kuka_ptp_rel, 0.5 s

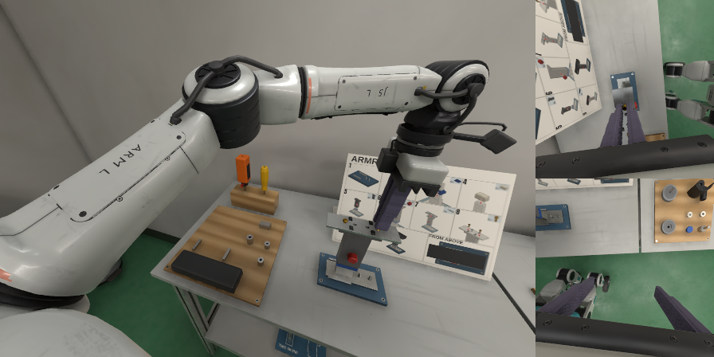R joints -8 115 31 111 -58 100 -148, 343 -375 271, 0 0 -100, 0 -100 0, 128. L joints 114 -2 -103 58 -62 92 -22, 510 -32 216, 0 0 -100, -98 -19 0, 9. Torso joints 317. Base. Head 30 32. Camera 148 44 498, 74 42 -53, 49 -87 0

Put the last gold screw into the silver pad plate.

L: PTP_REL {A1 -0.49, A2 0.25, A3 -0.25, A4 0.75, A5 -0.33, A6 -0.71, A7 0.33}
L: GRIP(19.3)
